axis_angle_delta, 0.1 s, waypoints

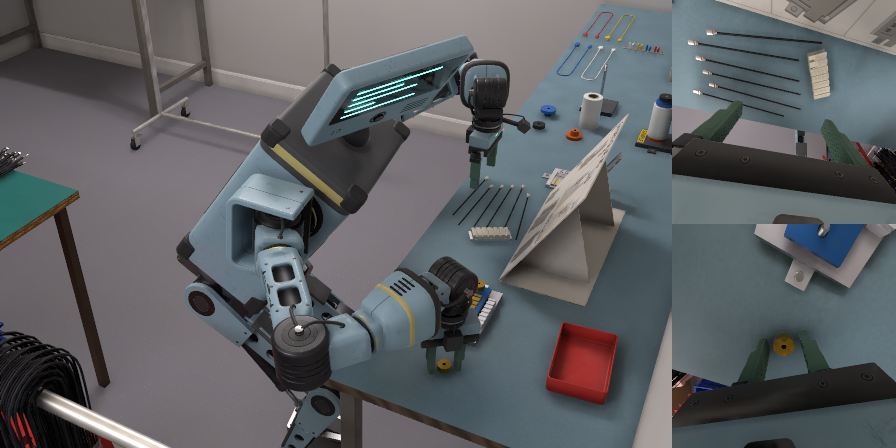R 451 -295 13, -1 0 -100, 86 51 -1, 42. L 397 253 135, 1 0 -100, -12 -99 0, 110. Base. Camera 673 -1390 1091, -31 77 -56, 93 36 -2

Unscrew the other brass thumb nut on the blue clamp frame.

right position: 0.0 0.0 0.7; rotation: -0.19 0.75 0.63 0.1
left position: 0.0 -0.1 0.0
base: 0.0 0.0 0.0
